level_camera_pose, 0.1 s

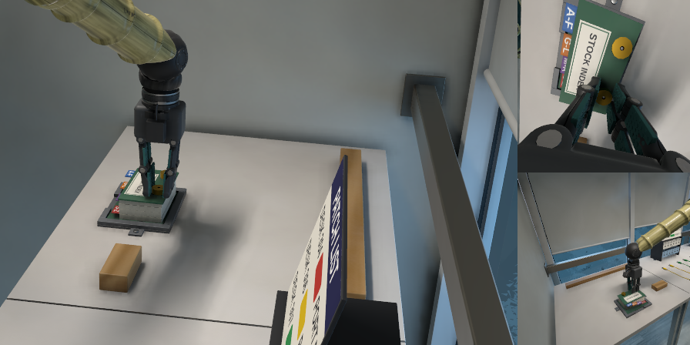R -137 625 1388, 0 100 -1, 100 0 -8, 22. Base. Camera 698, 2 39 92, 100 -6 0
R466656597500600499600500492022 B500500500

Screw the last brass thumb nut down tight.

R466656597500600499599499483037
